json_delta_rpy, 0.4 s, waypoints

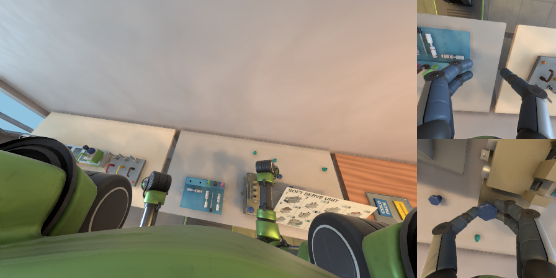R 393 -293 133, 0 1 -100, -33 94 1, 23, tips 0 -21 144, 12 19 145, -12 19 146. L 198 294 238, 0 0 -100, 0 100 0, 48, tips 0 33 145, 12 -32 146, -12 -32 147. Base. Camera 98 10 1022, 50 8 -86, 16 -99 0

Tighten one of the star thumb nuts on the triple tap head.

{"right": {"position": {"x": -0.1, "y": 0.7, "z": 1.6}, "rotation": {"roll": -0.6, "pitch": -0.1, "yaw": -51.9}, "grip": 0.06, "thumb": {"thumb_x": 0.0, "thumb_y": 29.8, "thumb_z": -15.6}, "index": {"index_x": 0.0, "index_y": -23.7, "index_z": -9.8}, "middle": {"middle_x": 0.0, "middle_y": -24.9, "middle_z": -10.9}}, "left": {"position": {"x": -0.3, "y": 0.4, "z": -0.2}, "rotation": {"roll": 0.0, "pitch": -0.1, "yaw": 0.0}, "thumb": {"thumb_x": 0.0, "thumb_y": -0.4, "thumb_z": 0.0}, "index": {"index_x": 0.0, "index_y": -0.1, "index_z": -0.1}, "middle": {"middle_x": 0.0, "middle_y": -0.1, "middle_z": -0.1}}, "base": {"forward": 0.1, "left": 0.1, "turn_left": 0.0}}
